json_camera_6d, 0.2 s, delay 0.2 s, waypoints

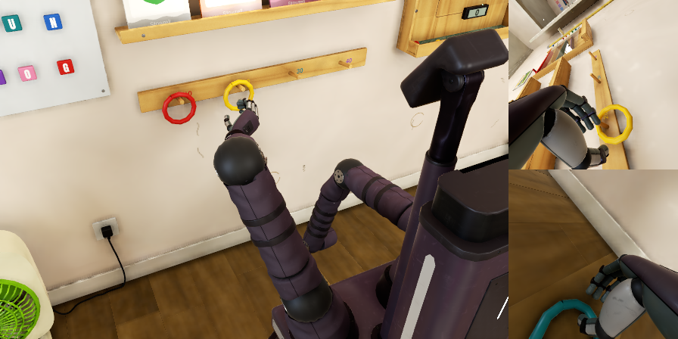R 171 399 1835, 1 81 59, -76 -37 54, 34, tips 15 18 139, 21 66 140, 4 66 140, -12 67 136, -27 70 121. L -62 -176 1425, -42 -49 76, -86 48 -16, 34, tips 15 -18 140, 21 -67 141, 4 -66 141, -12 -67 136, -27 -69 121. Camera 1442, -1 -81 -59
{"right": {"position": [0.171, 0.399, 1.835], "rotation": [-0.654, 0.451, -0.608, -0.757, -0.374, 0.536], "gripper": 0.034, "thumb": [0.015, 0.018, 0.139], "index": [0.021, 0.066, 0.140], "middle": [0.004, 0.066, 0.140], "ring": [-0.012, 0.067, 0.136], "little": [-0.027, 0.070, 0.121]}, "left": {"position": [-0.062, -0.176, 1.425], "rotation": [0.283, 0.727, 0.626, -0.864, 0.477, -0.163], "gripper": 0.034, "thumb": [0.015, -0.018, 0.140], "index": [0.021, -0.067, 0.141], "middle": [0.004, -0.066, 0.141], "ring": [-0.012, -0.067, 0.136], "little": [-0.027, -0.069, 0.121]}}

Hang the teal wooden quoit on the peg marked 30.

{"right": {"position": [0.172, 0.415, 1.847], "rotation": [-0.653, 0.450, -0.609, -0.757, -0.378, 0.533], "gripper": 0.024, "thumb": [0.015, 0.023, 0.139], "index": [0.021, 0.062, 0.140], "middle": [0.004, 0.062, 0.140], "ring": [-0.012, 0.061, 0.136], "little": [-0.027, 0.064, 0.121]}, "left": {"position": [-0.062, -0.176, 1.424], "rotation": [0.290, 0.734, 0.614, -0.861, 0.480, -0.167], "gripper": 0.033, "thumb": [0.015, -0.018, 0.140], "index": [0.021, -0.067, 0.141], "middle": [0.004, -0.067, 0.140], "ring": [-0.012, -0.067, 0.136], "little": [-0.027, -0.070, 0.121]}}
